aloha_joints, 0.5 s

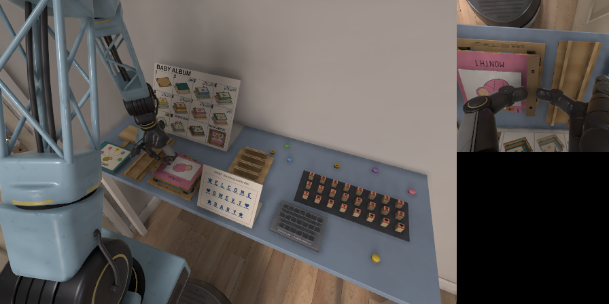R joints -12 32 13 127 -18 22 -45, 524 202 858, 0 0 -100, 10 100 0, 12, tips 0 -21 158, 30 119 162, 0 15 160, -30 117 164. Torso joints 506. Base. Camera 51 -281 1540, 63 26 -73, 34 -94 -4
[-0.214, 0.562, 0.227, 2.219, -0.309, 0.390, -0.780, 0.08, 0.000, -0.021, 0.158, 0.030, 0.119, 0.162, 0.000, 0.015, 0.160, -0.030, 0.117, 0.164, 0.506, 0.000, 0.000, 0.000]

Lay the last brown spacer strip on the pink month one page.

[-0.228, 0.588, 0.211, 2.217, -0.321, 0.364, -0.770, 0.06, 0.000, -0.019, 0.157, 0.030, 0.119, 0.162, 0.000, 0.012, 0.160, -0.030, 0.122, 0.160, 0.506, 0.000, 0.000, 0.000]
